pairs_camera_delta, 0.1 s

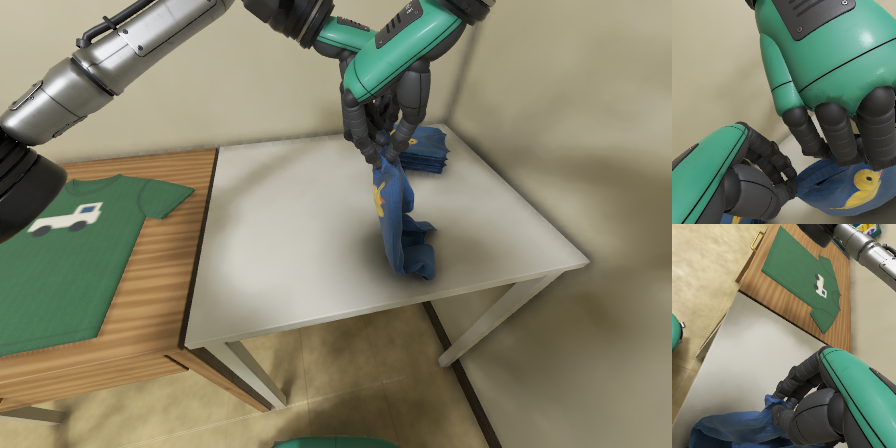R 58 -81 295, 19 58 79, -98 7 19, 0, tips 15 43 123, 21 56 126, 4 54 125, -13 50 122, -27 52 109. L 64 -149 372, 25 69 68, -97 19 17, 0, tips 17 -43 123, 21 -58 126, 4 -53 124, -13 -49 122, -27 -51 110. Base. Head 0 34. Camera 408, 0 -68 -74

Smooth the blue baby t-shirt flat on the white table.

R: position x=-20 y=+11 z=+12 rotation rx=+0.0 ry=+0.4 rz=-0.5 thumb thumb_x=+1 thumb_y=+5 thumb_z=-2 index index_x=-1 index_y=-6 index_z=-2 middle middle_x=+0 middle_y=-1 middle_z=-1 ring ring_x=+0 ring_y=+1 ring_z=+0 little little_x=+0 little_y=+1 little_z=+0 | L: position x=-18 y=+11 z=+12 rotation rx=-0.3 ry=+0.6 rz=-0.5 thumb thumb_x=+1 thumb_y=-18 thumb_z=-8 index index_x=-1 index_y=+15 index_z=-6 middle middle_x=+0 middle_y=+4 middle_z=-2 ring ring_x=+0 ring_y=-1 ring_z=+0 little little_x=+0 little_y=+0 little_z=+0 | base forward=+0 left=+0 turn_left=+0.0
